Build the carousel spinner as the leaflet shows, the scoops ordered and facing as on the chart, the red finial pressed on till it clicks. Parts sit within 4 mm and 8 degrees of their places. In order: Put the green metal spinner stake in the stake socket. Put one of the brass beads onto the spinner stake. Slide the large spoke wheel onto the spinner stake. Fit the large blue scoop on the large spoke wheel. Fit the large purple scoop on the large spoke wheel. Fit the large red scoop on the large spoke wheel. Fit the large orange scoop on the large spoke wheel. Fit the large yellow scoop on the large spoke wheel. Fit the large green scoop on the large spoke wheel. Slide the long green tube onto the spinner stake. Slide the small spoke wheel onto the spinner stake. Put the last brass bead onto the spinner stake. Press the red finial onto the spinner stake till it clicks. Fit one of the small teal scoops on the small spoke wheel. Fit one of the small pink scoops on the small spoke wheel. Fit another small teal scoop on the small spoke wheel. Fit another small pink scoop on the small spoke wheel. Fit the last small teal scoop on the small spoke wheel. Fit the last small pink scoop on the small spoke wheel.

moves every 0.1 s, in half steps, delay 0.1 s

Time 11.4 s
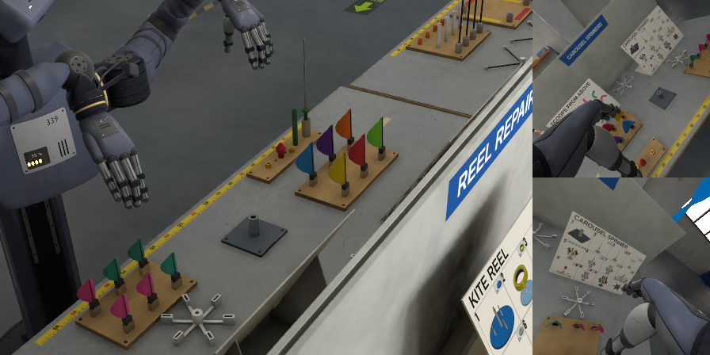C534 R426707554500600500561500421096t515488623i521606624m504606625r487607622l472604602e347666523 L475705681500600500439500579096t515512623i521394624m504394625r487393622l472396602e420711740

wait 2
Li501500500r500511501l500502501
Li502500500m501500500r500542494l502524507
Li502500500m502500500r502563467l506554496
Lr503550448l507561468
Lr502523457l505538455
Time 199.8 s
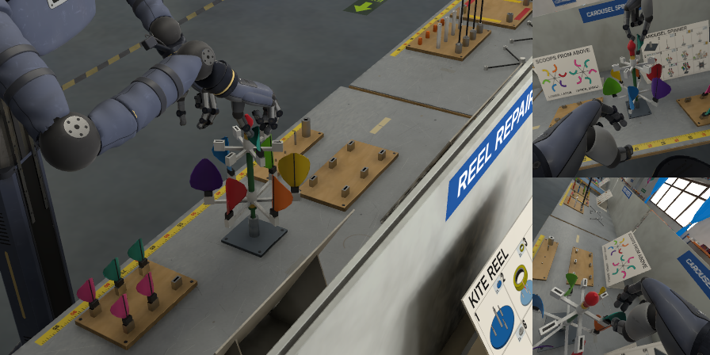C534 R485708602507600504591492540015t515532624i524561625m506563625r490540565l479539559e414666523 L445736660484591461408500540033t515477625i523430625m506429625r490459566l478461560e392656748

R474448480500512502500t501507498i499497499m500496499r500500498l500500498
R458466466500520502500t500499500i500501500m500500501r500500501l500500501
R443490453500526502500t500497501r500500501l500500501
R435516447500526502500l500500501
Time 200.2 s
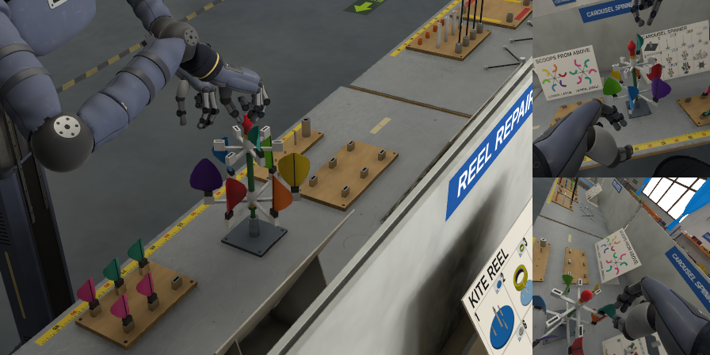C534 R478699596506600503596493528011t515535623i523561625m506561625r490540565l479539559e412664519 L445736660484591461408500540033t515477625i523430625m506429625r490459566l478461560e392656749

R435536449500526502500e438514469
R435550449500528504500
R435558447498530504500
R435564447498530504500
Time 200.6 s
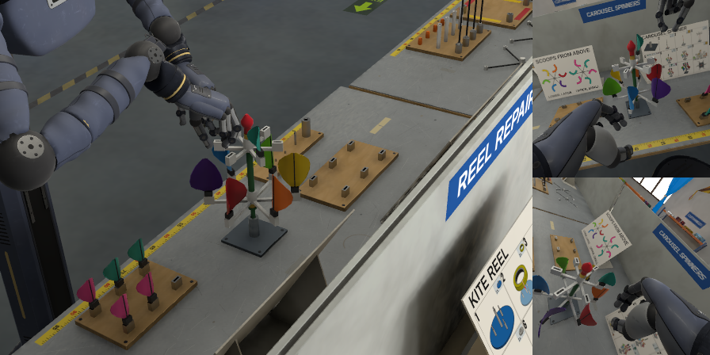C534 R464707585505600502600495508016t515531625i524562625m506562626r490540566l478539560e398667512 L445736660484591461408500540033t515477625i523430625m506429625r490459566l478461560e392656748

R437566449500530502500
R441566453500528502500
R443564455500526502500
R445568455500528502500e444504491
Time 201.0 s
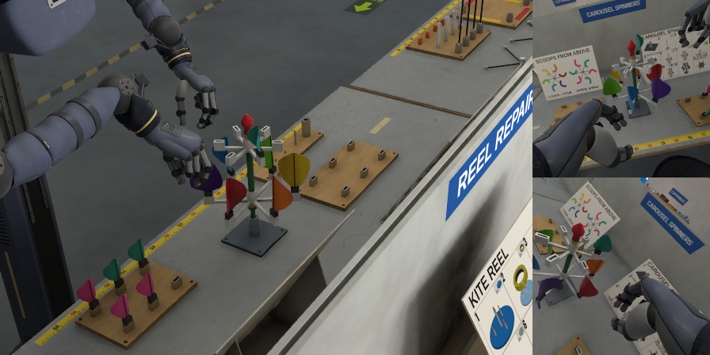C534 R450721574504600501599496486016t515531625i524562625m506562626r490540566l478539560e381671509 L445736660484591461408500540033t515477625i523430625m506429625r490459566l478461560e392656748

R445572455498530504500e448504495
R448574457498530504500e450506501
R450572459500528502500e454508505
R452576461500528502500e460510506
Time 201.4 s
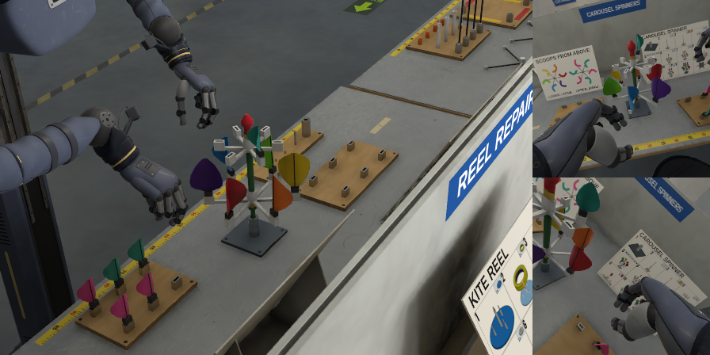C534 R439736565502600501594499465016t515531625i524562625m506563626r490540566l478539560e369672508 L445736660484591461408500540033t515477625i523430625m506429625r490459566l478461560e392656748

R458578464500528502500
R468574474500524502500
R476564480498518502500
R486546488498512502500
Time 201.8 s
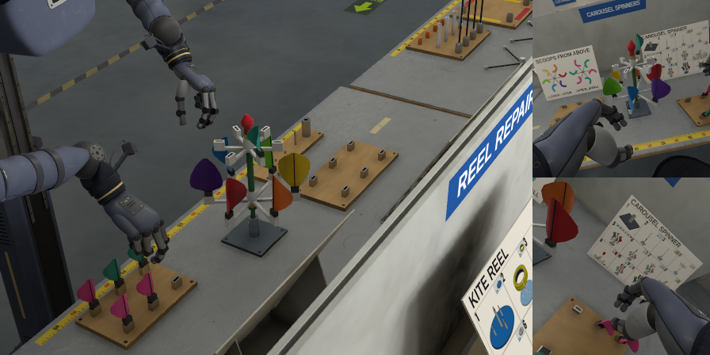C534 R430753558501600501585500448016t515531625i524562625m506563626r490540566l478539560e362675510 L445736660484591461408500540033t515477625i523430625m506429625r490459566l478461560e392656749

R494528496500506500500
R498512500
hold
R500500500
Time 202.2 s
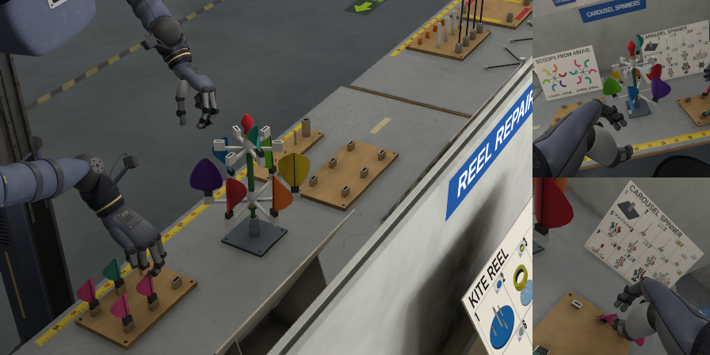C534 R429758557500600500583500445016t515531625i524562625m506563626r490540566l478539560e361677513 L445736660484591461408500540033t515477625i523430625m506429625r490459566l478461560e392656749

hold
R500502500
R500510500
R500522498
R500536496500502500500
R500542498e508512514
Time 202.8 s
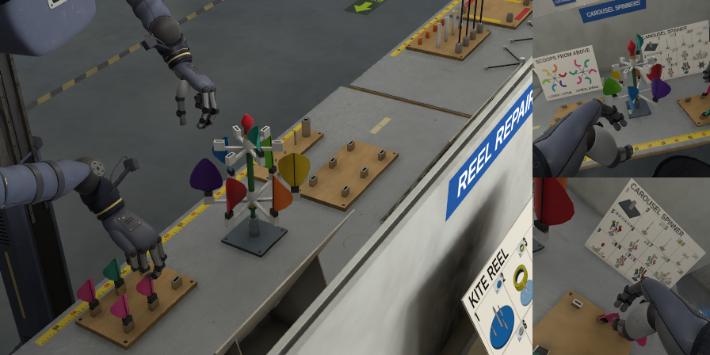C534 R429760557500600500583500445016t515531625i524562625m506563626r490540566l478539560e361678514 L445736660484591461408500540033t515477625i523430625m506429625r490459566l478461560e392656749

R500532498
R502518498
R500508500
hold
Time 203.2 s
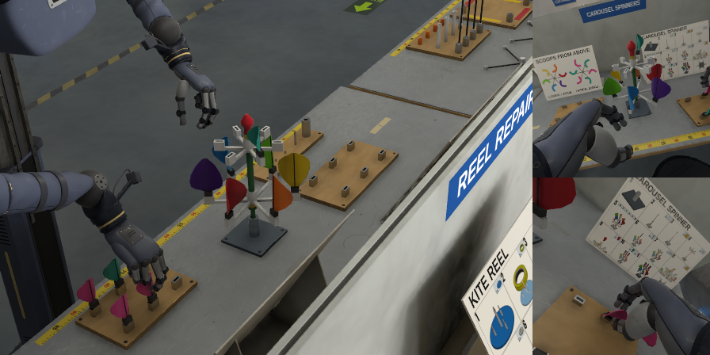C534 R429767556500600500583500444016t515531625i524562625m506563626r490540566l478539560e362680516 L445736660484591461408500540033t515477625i523430625m506429625r490459566l478461560e392656749

hold
R500500500t500505500i500496500m500495500
Rt500506500m500494500
Rt500506500i500495500m500494499
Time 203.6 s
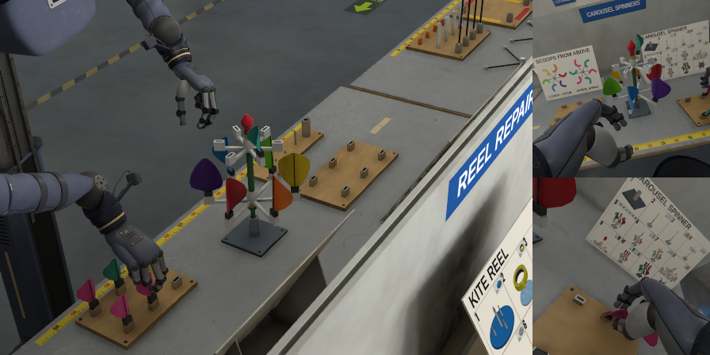C534 R429768556500600500583500444011t515534625i524560625m506560626r490540566l478539560e362680516 L445736660484591461408500540033t515477625i523430625m506429625r490459566l478461560e392656748

Rt500505500i500495500m500494499
Rt500505500i500495500m500494500
Rt500505500i500495500m500495500
Rt500502500i500499500m500500499
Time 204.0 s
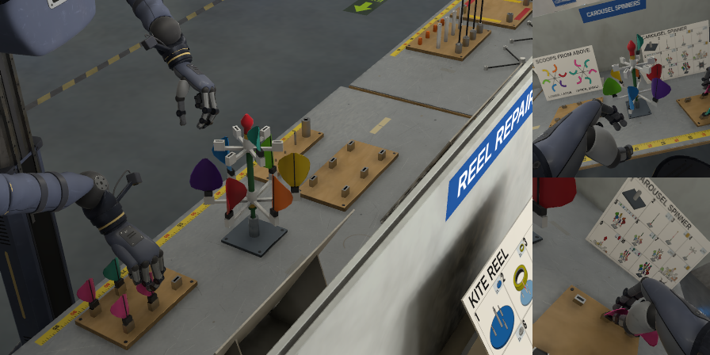C534 R429768556500600500583500444000t515540625i524554626m507553626r490540566l478539560e362680516 L445736660484591461408500540033t515477625i523430625m506429625r490459566l478461560e392656748

Rt500506498i499499499m499498498r500500499l501500499
Rt501510496i499497498m499496497r500500497l501500497
Rt501508497
Rm500495498r500500497l501500497
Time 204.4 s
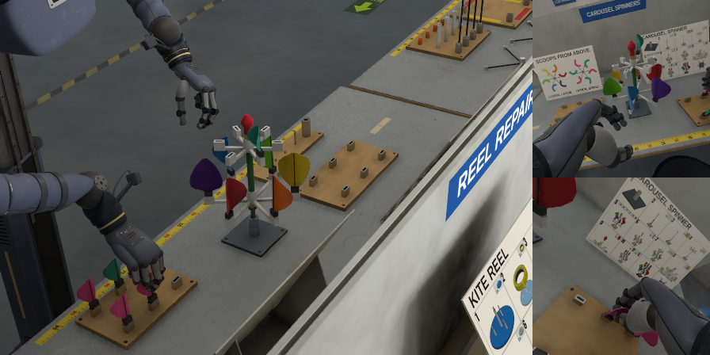C534 R429768556500600500583500444000t515542624i523554625m506553625r490540564l479539558e362680516 L445736660484591461408500540033t515477625i523430625m506429625r490459566l478461560e392656748

Rr500500497l500500498
Rr500500497l500500498e482508510
Rr500500497l500500498e460516524
Re452518533
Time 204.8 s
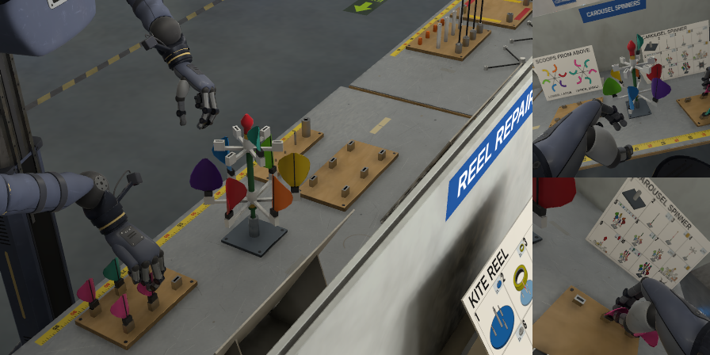C534 R429768556500600500583500444000t515542624i524553625m506553625r490540561l479539555e361680517 L445736660484591461408500540033t515477625i523430625m506429625r490459566l478461560e392656749

Rt500507497r500501497l500501498e452518537
R500500500e452518539
Re454518543
Rr500501499l500501499e457518546
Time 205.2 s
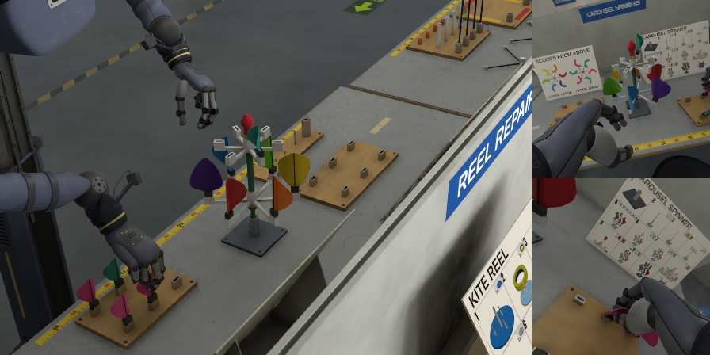C534 R429768556500600500583500444000t515541624i524553625m506553625r490541558l479540553e350684525 L445736660484591461408500540033t515477625i523430625m506429625r490459566l478461560e392656748

Re457518552
Re459516556
Rt501509497i499497499r499501499l500501499e469512548
Rt501510497i499496499m499495498
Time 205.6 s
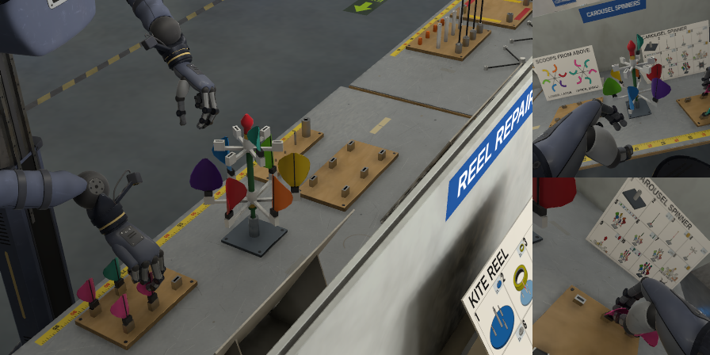C534 R429768556500600500583500444000t515541624i524553625m506553625r490542557l478541552e341688536 L445736660484591461408500540033t515477625i523430625m506429625r490459566l478461560e392656749

Rt501509497i499497499
Rt500507498m500496498r500501499
hold
Ri500498499
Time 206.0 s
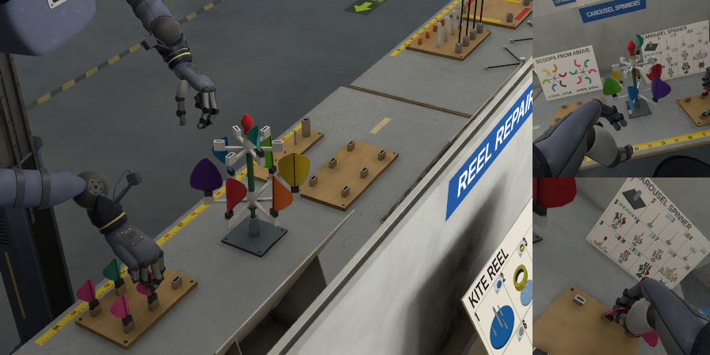C534 R429768556500600500583500444000t515541624i523553625m506552625r490543556l478542551e340689539 L445736660484591461408500540033t515477625i523430625m506429625r490459566l478461560e392656748

R500496500t501511496i500497499m499495498
R500486500t501512496i499496499
R500468500m499494497
R502446502t501511496m500494497
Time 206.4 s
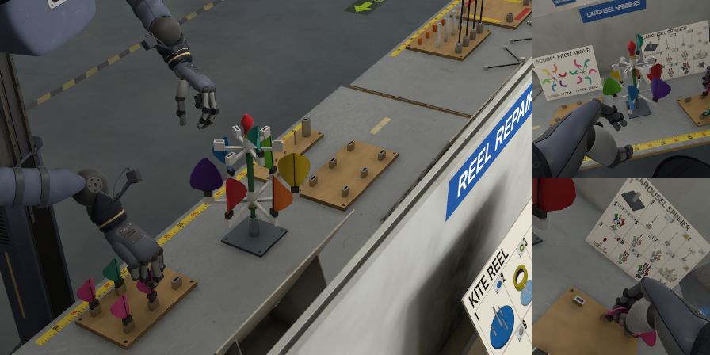C534 R429766556500600500583500444000t515542624i523553625m506553625r490543556l478542551e339688538 L445736660484591461408500540033t515477625i523430625m506429625r490459566l478461560e392656748

R508428510t501512496i499495498
R516416522t501513495i499494497m500493496
R526410532498502498500t501515494i499493497
R534410540t501516494m499492496
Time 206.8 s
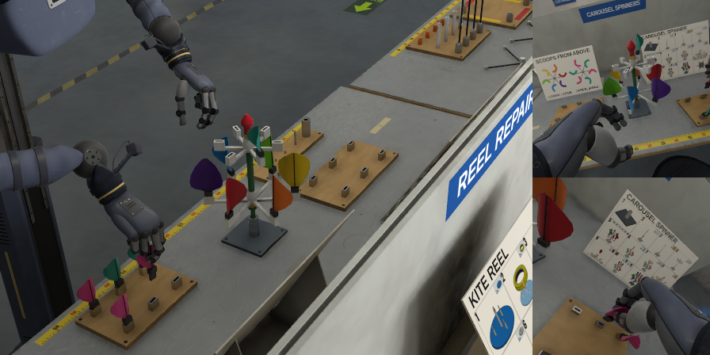C534 R431749559501600500583499444000t515542624i524553625m506552625r490543556l478542551e338687537 L445736660484591461408500540033t515477625i523430625m506429625r490459566l478461560e392656748

R541416548498502498500e544526532
R547420553e556530539
R547428555498500498500t501513495i498494498m500493497e563532547
R547434553498500498500t501511496i498495498m500494497
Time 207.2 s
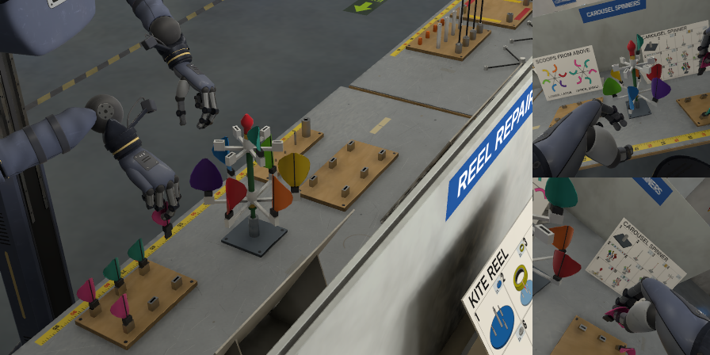C534 R441731570503600499582497443000t515543624i524553625m506552625r490543556l478542551e347693543 L445736660484591461408500540033t515477625i523430625m506429625r490459566l478461560e392656748

R547438555t500510496
R549438559498502498500
R553440561
R557440563498500498500
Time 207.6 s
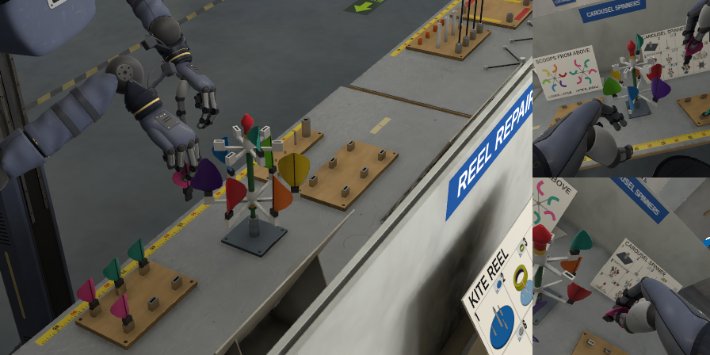C534 R451718582504600497581495442000t515542624i523553625m506552625r490543556l478542551e362698556 L445736660484591461408500540033t515477625i523430625m506429625r490459566l478461560e392656749

R557444565498500498500e589498561
R557448567e589490555
R553458563500500498500t501512496e590482535
R547474555500502498500t501511496e586478509
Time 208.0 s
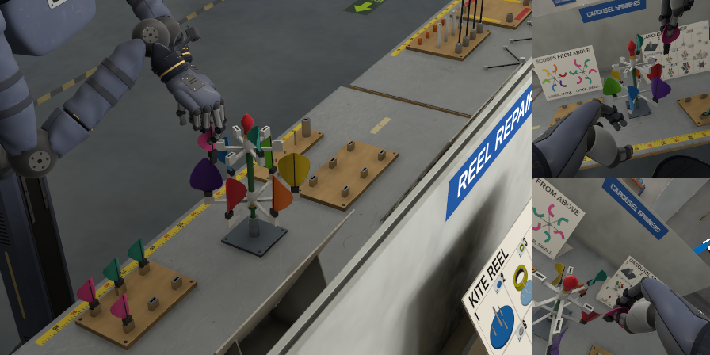C534 R464706596505600496581494442000t515542624i523553625m506552625r490543556l478542551e381698569 L445736660484591461408500540033t515477625i523430625m506429625r490459566l478461560e392656748

R534492540500502498500t501512496e564482495
R520506522t501513495i499494498m500493497e534488492
R508508508t500512496i499495498m500494497e514496492
R500504502t500511496
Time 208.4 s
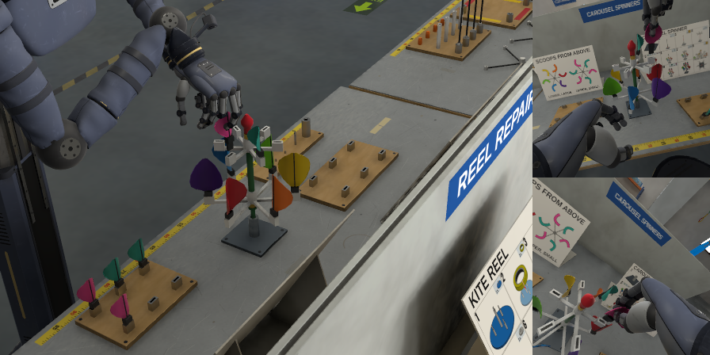C534 R470705603506600495581492441000t515542624i523553625m506552625r490543556l478542551e395694569 L445736660484591461408500540033t515477625i523430625m506429625r490459566l478461560e392656748

hold
hold
hold
R500502498500496500500e502498488
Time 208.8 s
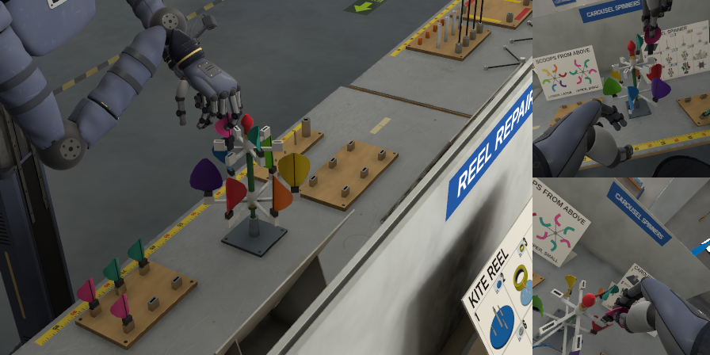C534 R470705603506600496581492441000t515542624i523553625m507552625r490543556l478542551e395694569 L445736660484591461408500540033t515477625i523430625m506429625r490459566l478461560e392656749

R500506498500492500500e506496478
R500508496500490502500e506496472
R500510496502488502500e504498472
R500512498e500500480
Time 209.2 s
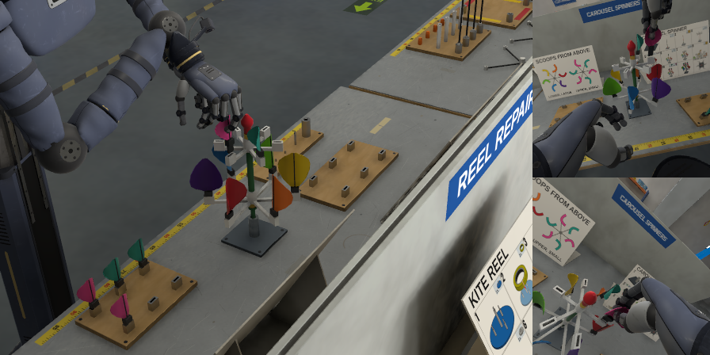C534 R470706603505600496584493446000t515542624i523553625m507552625r490543556l478542551e396694565 L445736660484591461408500540033t515477625i523430625m506429625r490459566l478461560e392656748

R500514500
R498518500
R498522500i499496499
R500518500500498500500
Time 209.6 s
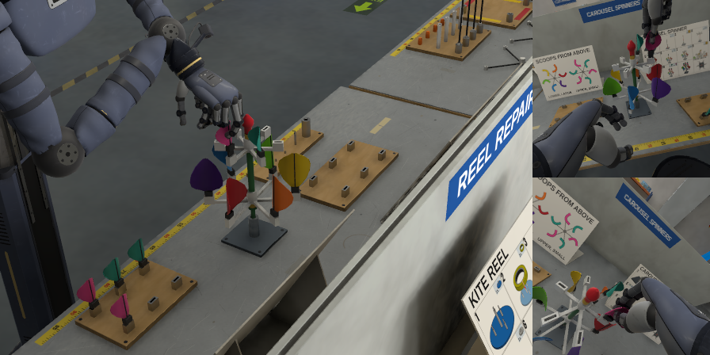C534 R470710603505600497585494448000t515542624i523553625m507552625r490543556l478542551e395694562 L445736660484591461408500540033t515477625i523430625m506429625r490459566l478461560e392656749

R500514500
R500508500
hold
hold
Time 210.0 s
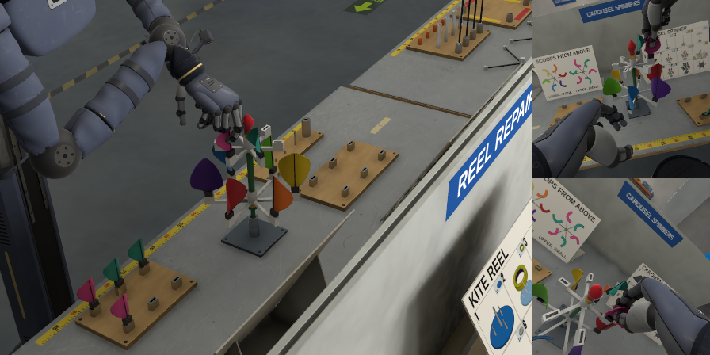C534 R470713603505600497586494449000t515542624i523553625m507552625r490543556l478542551e394694562 L445736660484591461408500540033t515477625i523430625m506429625r490459566l478461560e392656749

R502500498500494500500
R506500494500484500500
R512500492500474500500
R516500490500468500500
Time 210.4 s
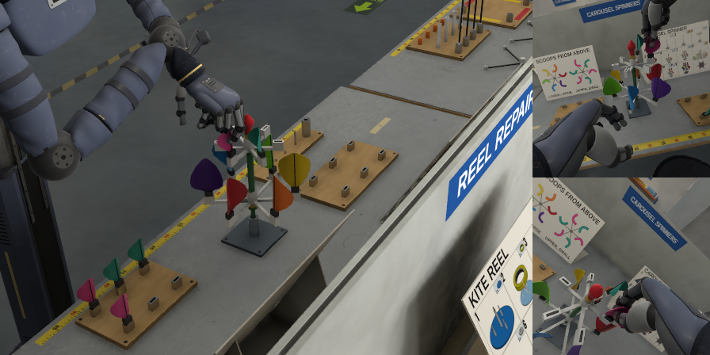C534 R471713602506600497590494456000t515542624i523553625m507552625r490543556l478542551e394694560 L445736660484591461408500540033t515477625i523430625m506429625r490459566l478461560e392656749

R518498490500464500500
R518498492500464500500
R518500494500464500500e509484454
R518500494500464500500e511482454
